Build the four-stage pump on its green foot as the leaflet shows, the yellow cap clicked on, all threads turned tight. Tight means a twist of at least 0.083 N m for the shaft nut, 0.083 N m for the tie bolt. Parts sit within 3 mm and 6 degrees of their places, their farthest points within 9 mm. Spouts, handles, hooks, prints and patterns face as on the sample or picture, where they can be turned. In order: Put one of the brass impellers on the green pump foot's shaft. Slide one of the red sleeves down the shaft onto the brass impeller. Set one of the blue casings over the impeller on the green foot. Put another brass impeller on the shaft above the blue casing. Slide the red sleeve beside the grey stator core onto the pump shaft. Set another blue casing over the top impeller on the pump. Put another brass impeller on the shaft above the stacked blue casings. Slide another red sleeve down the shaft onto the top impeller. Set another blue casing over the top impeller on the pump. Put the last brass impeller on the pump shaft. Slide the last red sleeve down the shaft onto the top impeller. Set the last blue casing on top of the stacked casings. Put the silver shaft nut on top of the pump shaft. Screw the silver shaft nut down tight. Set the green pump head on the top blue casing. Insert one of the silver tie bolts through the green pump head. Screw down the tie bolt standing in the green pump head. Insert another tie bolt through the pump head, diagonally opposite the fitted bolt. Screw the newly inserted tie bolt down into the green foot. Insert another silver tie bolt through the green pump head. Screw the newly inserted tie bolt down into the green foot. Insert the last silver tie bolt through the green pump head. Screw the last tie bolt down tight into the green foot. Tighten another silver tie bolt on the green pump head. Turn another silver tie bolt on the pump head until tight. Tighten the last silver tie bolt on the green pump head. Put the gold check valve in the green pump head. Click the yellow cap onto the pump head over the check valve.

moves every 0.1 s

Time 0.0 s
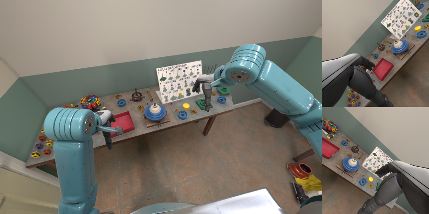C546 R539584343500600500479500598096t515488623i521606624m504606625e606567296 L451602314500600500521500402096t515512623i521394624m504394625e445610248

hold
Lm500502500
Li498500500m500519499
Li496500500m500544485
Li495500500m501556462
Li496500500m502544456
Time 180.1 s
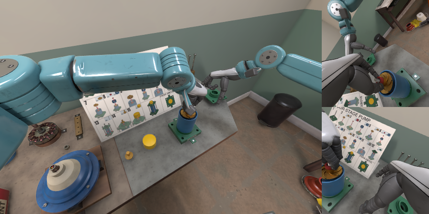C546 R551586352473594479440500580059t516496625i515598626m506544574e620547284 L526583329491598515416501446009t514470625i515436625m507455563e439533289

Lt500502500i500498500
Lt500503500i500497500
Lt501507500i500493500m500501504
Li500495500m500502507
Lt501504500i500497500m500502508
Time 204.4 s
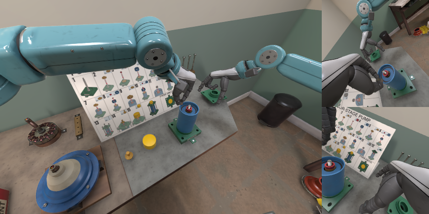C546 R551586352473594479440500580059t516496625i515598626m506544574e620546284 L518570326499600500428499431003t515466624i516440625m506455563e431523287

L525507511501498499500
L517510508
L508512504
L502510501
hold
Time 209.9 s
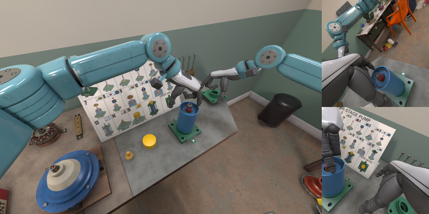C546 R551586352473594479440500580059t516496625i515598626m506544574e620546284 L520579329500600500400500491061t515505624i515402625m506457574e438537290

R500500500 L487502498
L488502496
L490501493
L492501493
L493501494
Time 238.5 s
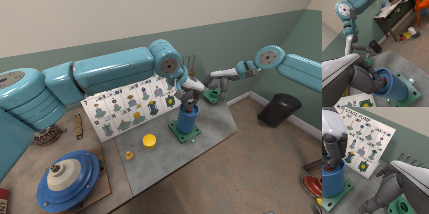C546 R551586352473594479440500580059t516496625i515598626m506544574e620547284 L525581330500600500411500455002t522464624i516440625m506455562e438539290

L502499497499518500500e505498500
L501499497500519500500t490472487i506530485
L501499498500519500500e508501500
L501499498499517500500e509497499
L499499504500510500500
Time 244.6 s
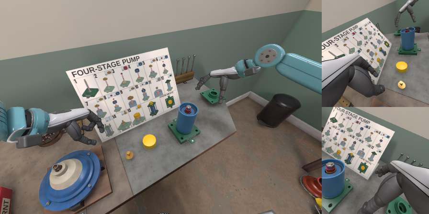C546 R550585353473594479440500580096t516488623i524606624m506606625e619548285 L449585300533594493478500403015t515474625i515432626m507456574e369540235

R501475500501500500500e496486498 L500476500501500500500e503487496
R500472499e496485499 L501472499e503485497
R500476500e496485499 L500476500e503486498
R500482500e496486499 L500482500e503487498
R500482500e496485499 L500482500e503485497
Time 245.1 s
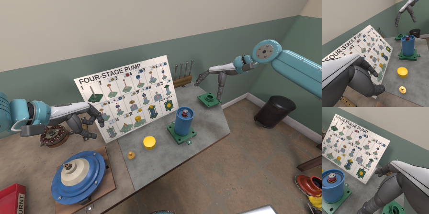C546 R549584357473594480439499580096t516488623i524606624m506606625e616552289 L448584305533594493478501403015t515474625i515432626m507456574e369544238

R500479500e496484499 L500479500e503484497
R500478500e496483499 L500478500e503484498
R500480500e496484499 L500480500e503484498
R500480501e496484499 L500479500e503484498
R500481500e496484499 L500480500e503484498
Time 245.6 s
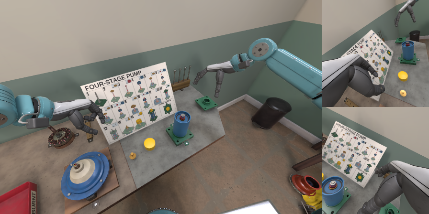C546 R549584361473594480440499580096t516488623i524606624m506606625e613555292 L447584309533594493478501403015t515474625i515432626m507456574e370547241

R500480500e496484499 L500480500e503484498
R500480500e496484499 L500481500e503484498
R500481500e496483499 L500481500e503484498
R500480500e495483499 L500480501e503484499
R500478500e495482500 L500477501e503484499
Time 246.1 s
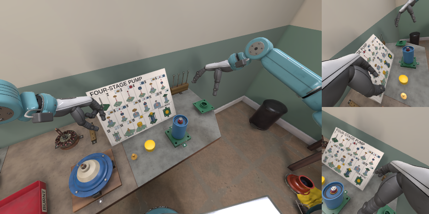C546 R548585365473594480440499580096t516488623i524606624m506606625e610557295 L446584312533594493478501403015t515474625i515432626m507456574e371550243

R500479500e495483500 L500478500e503484499
R500480500e495484500 L500480500e503485499
R499481501499500500500e494485500 L500481500e503487499
R500484501e494486500 L500484500499500500500e503489499
R500489500e495490499 L499489500e503492498
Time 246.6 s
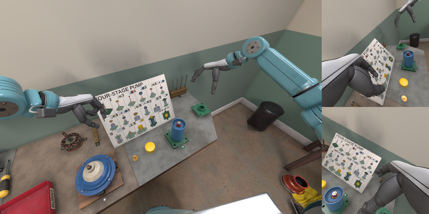C546 R547585368473594479439500580096t516488623i524606624m506606625e607560298 L446585315533594493478500403015t515474625i515432626m507456574e372553245

R500495500e496497499 Le503499499
Re497502500
hold
hold
hold
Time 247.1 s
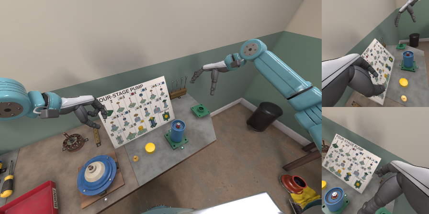C546 R547587368473594479440500580096t516488623i524606624m506606625e605562298 L445587316533594492478500403015t515474625i515432626m507456574e372556245

L500499500
B500499501
B499494507
B497485517
B495475528
B493466538
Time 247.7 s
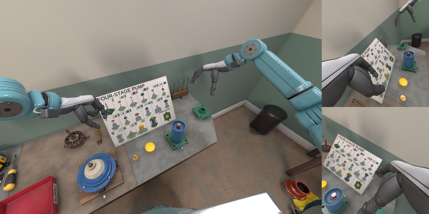C546 R547587368473594479440500580096t516487623i524606624m506606625e606562298 L445587316533594492478500403015t515474625i515432626m507456574e373556245

B492459547
B491452555
B491445562
B490440567
B490437571
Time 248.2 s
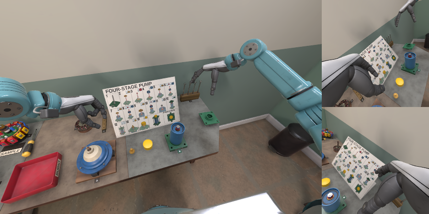C546 R547587368473594479439500580096t516487623i524606624m506606625e606562298 L445587316533594493478500402015t515474625i515432626m507456574e372556246

B490434574
B490433576
B490434576
B490436573
B490439570
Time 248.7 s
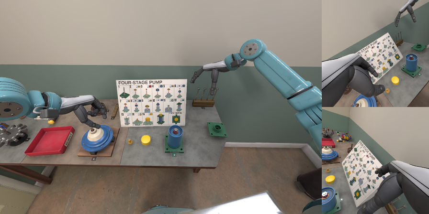C546 R547587368473594479439500580096t516487623i524606624m506606625e605562298 L445587316533594493478500402015t515474625i515432626m507456574e372556246

B491443565
B491448559
B492455551
B493463542
B494471533
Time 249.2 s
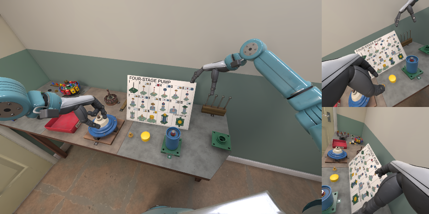C546 R547587368473594479439500580096t516487623i524606624m506606625e605562298 L445587316533594493478500402015t515474625i515432626m507456574e372556245

B496480524
B498489513
hold
hold
hold
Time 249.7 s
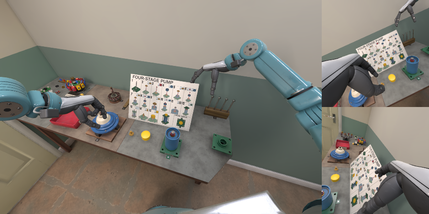C546 R547587368473594479440500580096t516487623i524606624m506606625e606562298 L445587316533594493478500402015t515474625i515432626m507456574e372556245

hold
hold
hold
hold
R505507496501501499500t499507502i500498501m500498500
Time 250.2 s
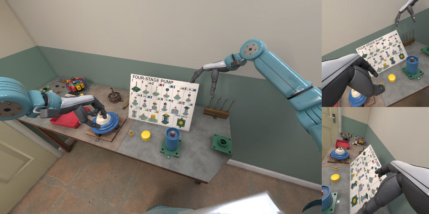C546 R547587368473594479440500580096t516487623i524606624m506606625e606562298 L445587316533594492478500403015t515474625i515432626m507456574e372556245

R510516492501501498500t499512501i500492501m500492500
R516524487502501497500t500516501i500488501m500488500
R520529484503502496500t500512500i500488500m500488500
R524535481503503495500t500503500i500491500m500489500
R526539479503503494500t500502500i500496500m500495500
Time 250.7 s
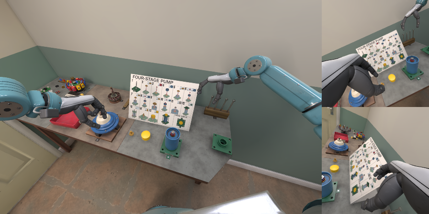C546 R556600362478596484442500582073t515504624i523591625m506593625e615564288 L445587316533594492478500403015t515474625i515432626m507456574e372556245

R527541478503503494500t500502500i501500500m500501500
R527541478504503494500t500508500i500499500m500501500
R527541478504503494500t500501500i500498500m500498500
R527541478503503495500t500504500i500497500m500496500
R527542478503503495500t500497500i500499500m500497500
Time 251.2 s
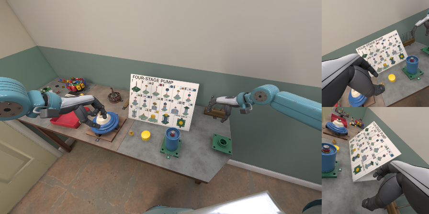C546 R571622351487599492447500585067t515507625i524589625m506590625e625561273 L445587316533594492478500403015t515474625i515432626m507456574e372556245

R527541478503503494500t500498500
R525538480503503494500
R523535481503502495500
R520531484503502496500
R518527486502502496500
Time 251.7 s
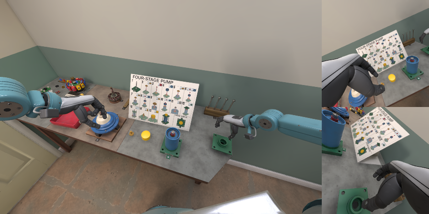C546 R584641341496600498451500587068t515505625i524588625m506589625e628557267 L445587316533594492478500403015t515474625i515432626m507456574e372556245

R515521489502502497500
R511517491501501497500
R506510494501501498500
R502504498
hold
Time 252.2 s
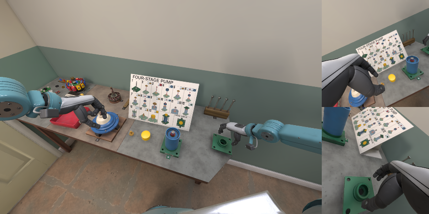C546 R589649337500600500453500588068t515505625i524588625m506588625e629558265 L445587316533594492478500403015t515474625i515432626m507456574e372556245

hold
hold
R499506500
R499513499
R498517499
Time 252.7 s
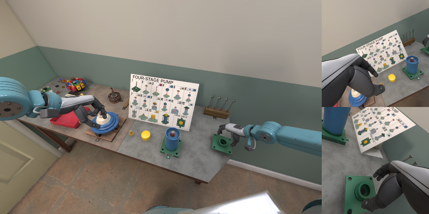C546 R589652337500600500453500588068t515505625i524588625m506588625e628560265 L445587316533594492478500403015t515474625i515432626m507456574e372556245

R499517499
R498515499
R499512499
R499510499
R499508499
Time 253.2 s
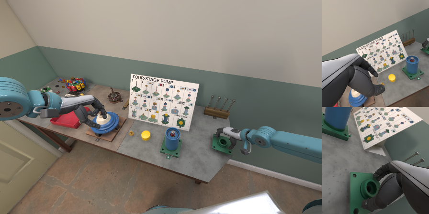C546 R588659336500600500453500588068t515505625i524588625m506588625e626566265 L445587316533594492478500403015t515474625i515432626m507456574e372556245

R499505500
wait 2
Rt500502500i500498500m500497500
Rt500504500i500495500m500495500
Rm500495500
Rt500504500i500495500m500495500
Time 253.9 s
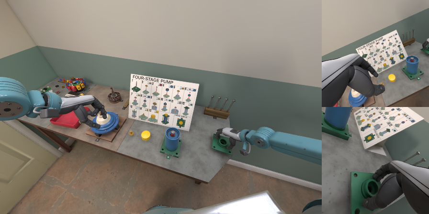C546 R588660336500600500453500588061t515508625i524585625m506584626e626567265 L445587316533594492478500403015t515474625i515432626m507456574e372556245

Rt500504500i500495500m500495500
Rt500504500i500495500m500495500
Rt500504500i500495500m500495500
Rt500504500i500495500m500495500
Rt500504500i500495500m500495500
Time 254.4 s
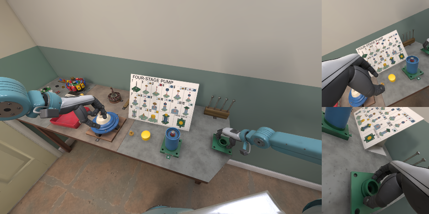C546 R588660336500600500453500588048t515514625i524577626m506577626e626567265 L445587316533594492478500403015t515474625i515432626m507456574e372556245

Rt500504500i500495500m500495500
Rt500504500i500495500m500500499
Rt500500499i500499500m500499500
Rt501515498i499493499m500493498
Rt502529493i499486497m500485496
Rt504540487i498480494m499480493
hold
Rt504540486i497480494m499478492
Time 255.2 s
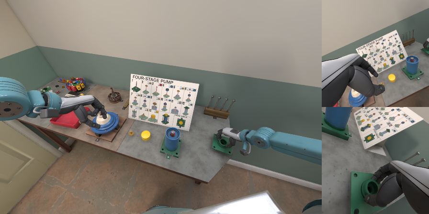C546 R588660336500600501453499588040t515518624i524572625m505574625e626567265 L445587316533594493478500403015t515474625i515432626m507456574e372556246

R500500500499500500500t504540486
hold
hold
hold
R500491500
R498480500
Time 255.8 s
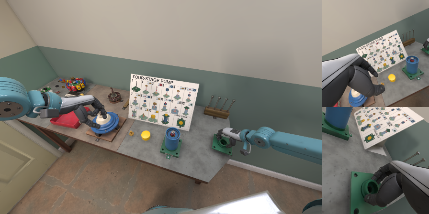C546 R588659336500600499453500588040t515518624i524572625m505574626e626566265 L445587316533594492478500403015t515474625i515432626m507456574e372556245

R489467502
R480458501500499500500
R470455500
R465455500500499500500
R462457499500498500500
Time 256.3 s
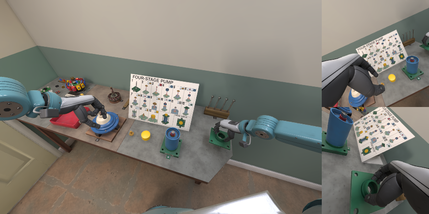C546 R577640336500600499452501588040t515518624i523572625m505574626e629558265 L445587316533594492478500403015t515474625i515432626m507456574e372556245

R461457499
R459459498
R458461499500499501500e492513512
R456464499500498501500e487520517
R453468499e481528521
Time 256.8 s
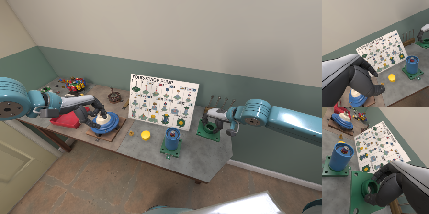C546 R558622335500600500450500587040t515518624i523572625m505574626e625563270 L445587316533594492478500403015t515474625i515432626m507456574e372556245

R450475498500498500500e473534526
R448480498e466535530
R448488498e462533530
R450493499501499501500e461528527
R455497499e463522522
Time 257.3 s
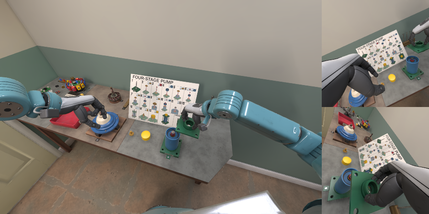C546 R529613334500600500448500586040t515518624i523572625m505574626e607581284 L445587316533594492478500402015t515474625i515432626m507456574e372556245

R461498498500498500500e466517519
R469502498e473513513
R476506499e480511507
R487509499e489508501
R495509499e497505498
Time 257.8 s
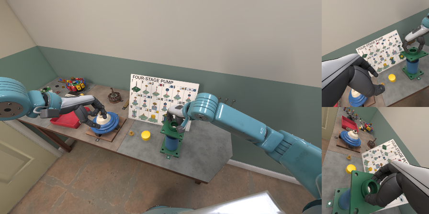C546 R514616333500600500447500585040t515518624i523572625m505574626e594588290 L445587316533594492478500403015t515474625i515432626m507456574e372556245

R499505499e501502498
Re501500500
hold
hold
hold
hold
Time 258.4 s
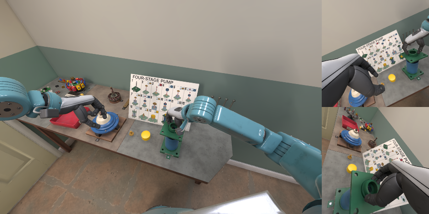C546 R514618333500600500447500585040t515518624i523572625m505574626e594588289 L445587316533594492478500403015t515474625i515432626m507456574e372556245

R500501500502499499500
R500504501503497497500t503539486m500477490
R500506500503497496500
R499505500503498497500
R499505500
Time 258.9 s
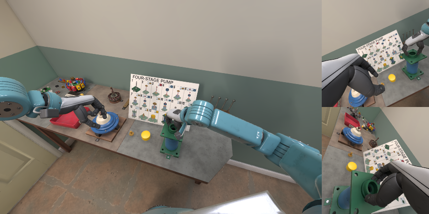C546 R514621334504600504444499583040t514518624i523572625m505574626e593589289 L445587316533594492478500402015t515474625i515432626m507456574e372556245

R500504500
R500503499
R500501499
R500500500
R500499500
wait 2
Rt503533490i498483496m501481492
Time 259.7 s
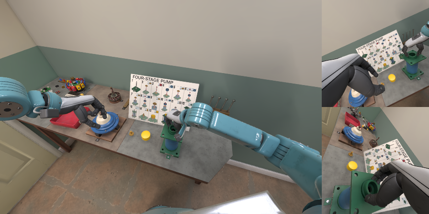C546 R514623334504600505444498583040t514518624i523572625m505574626e594590288 L445587316533594492478500403015t515474625i515432626m507456574e372556245

Rt502527493i499486497m501483493
Rt502523495i499488498m501485494
Rt501520496i499489498m500486495
Rt501519496i498491498m500487495
Rt501518497m500488496
Rt502517497i499492499m500489496
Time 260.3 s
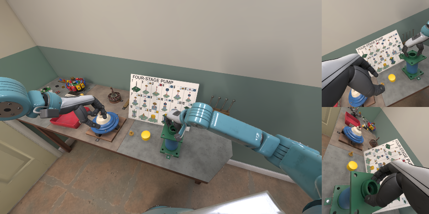C546 R514623334504600505444498583041t514517624i524572625m507574626e594590288 L445587316533594492478500403015t515474625i515432626m507456574e372556245

Rt502516497i499493499
R500499500500501500500m500490496
R500499500500502500500t502515497
R500499500500503500500t502515498
hold
Rm500492498
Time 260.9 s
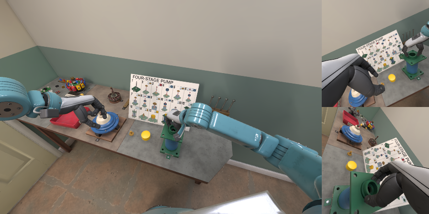C546 R514623334504600505446498584041t514517624i524572626m507572625e593590288 L445587316533594492478500403015t515474625i515432626m507456574e372556245

hold
hold
R500498500
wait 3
R500497500
hold
Rt503515498
hold
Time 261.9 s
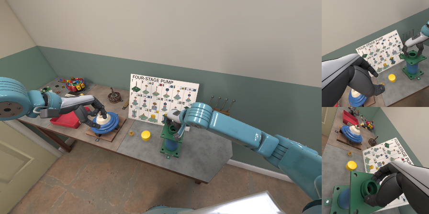C546 R514623334505600504446499584041t515517625i524573626m507572625e593590288 L445587316533594492478500403015t515474625i515432626m507456574e372556245

R500500500t501511498i499495499m499495498
Rt499503500i500499500m500499500
R500500499t499499500i500501500m500501500
Rt499499500i500501500m501502500
Rt499498500i500502500m500502500
Rt499498500i500503500m500503500
Rt499494500i500508500m500507500
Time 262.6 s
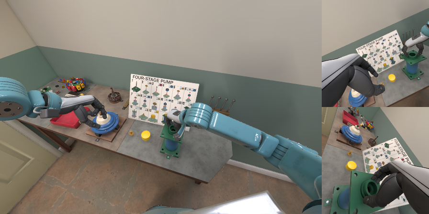C546 R514623334504600505446498584046t515514625i524575626m507575625e593590288 L445587316533594492478500403015t515474625i515432626m507456574e372556245

Rt500495500i500508500m500508500
Rt500497500
Rm499503500
R500499500t500501500
R500493500
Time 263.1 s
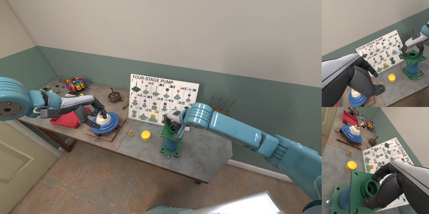C546 R514623334505600505446499584058t515510625i524583626m506583625e593590288 L445587316533594492478500403015t515474625i515432626m507456574e372556245

R500485500
R500479500
R500476500
R499476500
R500481500
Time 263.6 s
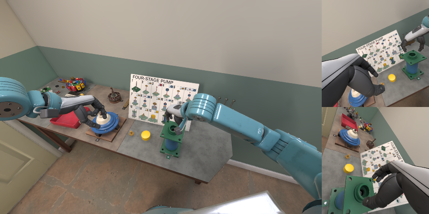C546 R514612334504600505446498584057t515510625i524583626m506583625e592587292 L445587316533594492478500403015t515474625i515432626m507456574e372556245

R500489500
hold
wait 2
Rt500499500i499501500m500499500
Rt500494500i498508500m499487495
Rt500486500i495516500m499467477
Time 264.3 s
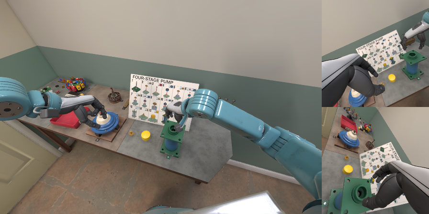C546 R514610334504600505446498584059t515508625i523587626m506576623e591586293 L445587316533594492478500403015t515474625i515432626m507456574e372556245

Rt500480499i494517499m500463458
Rt500483498i494515497m500475456
Rt500490498i496508498m500491474
Rm501499489
Rm501500496
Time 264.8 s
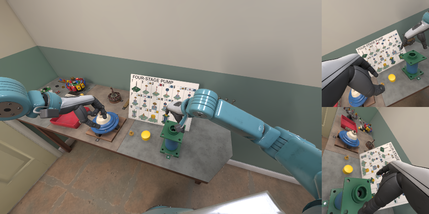C546 R514610334504600505446498584071t515489623i516606624m506544577e591586293 L445587316533594492478500403015t515474625i515432626m507456574e372556245

Ri499500500
Rm500500498
Rt500502501
R505500503500501500500t500510501i500494502
R513501507500502500500t500515501i500489502
R522502512500503500500t500513501i500488502
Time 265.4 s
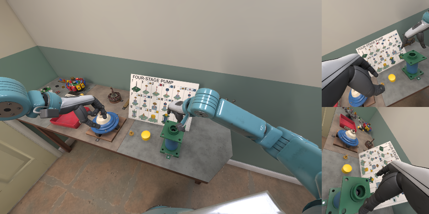C546 R516610335505600505447498585062t515495624i515601625m506544575e593586292 L445587316533594492478500403015t515474625i515432626m507456574e372556245

R530503516500503501500i500489500
R537503520499504501500i500490499
R542504524499504501500t500501498i500491500
R544504526499505501500t500506499i500489500
R544504528500505501500t500509499i500488500
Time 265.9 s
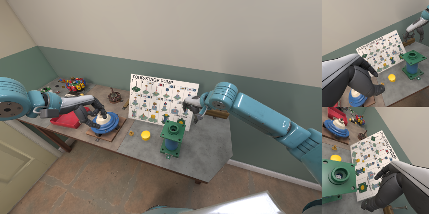C546 R535612346503600503454499589043t515505625i515584626m506544575e606580287 L445587316533594493478500403015t515474625i515432626m507456574e372556245

R543504529500505500500t500510500i500489500
R541504531500505500500t500510500i500495500
R540504534499505501500t500510500i500495500
R538504536500505501500t500505500i500499500
R537504537500506501500t500501500i500493499m500500499
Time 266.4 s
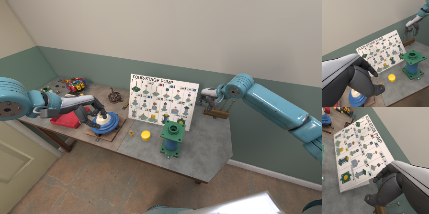C546 R557614364502600502462499592024t515519624i515573626m506544574e611574285 L445587316533594493478500402015t515474625i515432626m507456574e372556245

R535504538500506500500t500501500i499498500m500500499
R532504540500505500500i500498500m501500500
R530504542500505500500t501507499i501495499m500500499
R527504541500505501500t500503500i501500500m500500501
R524503538500504501500t500503500i500497500
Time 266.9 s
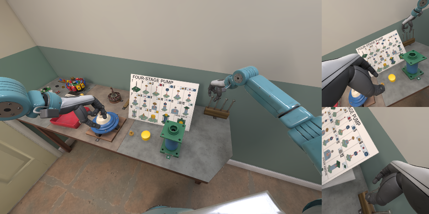C546 R573616385500600500471500596017t516523624i516568625m506543573e604573294 L445587316533594493478500402015t515474625i515432626m507456574e372556245

R521503534500504500500i499503500
R518503530i499502500
R515502525500503499500
R512502521
R508501514501502500500
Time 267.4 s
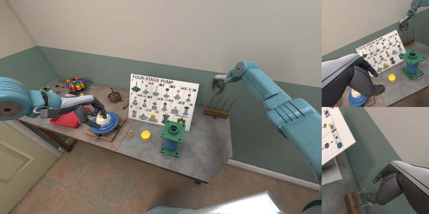C546 R582617400500600499476501597018t515523624i515571625m506544574e591568306 L445587316533594493478500402015t515474625i515432626m507456574e372556245

hold
hold
R500500500500500499500
hold
hold
